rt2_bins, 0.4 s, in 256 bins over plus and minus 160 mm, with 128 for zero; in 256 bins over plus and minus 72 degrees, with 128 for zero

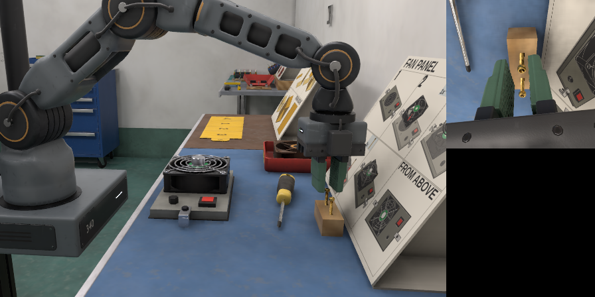R 620 -118 68, 0 0 -100, 98 18 0, 19. Base. Camera 503 -768 288, -8 97 -25, 100 9 1

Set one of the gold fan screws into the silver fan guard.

0 129 129 124 128 128 128 213 128 128 128
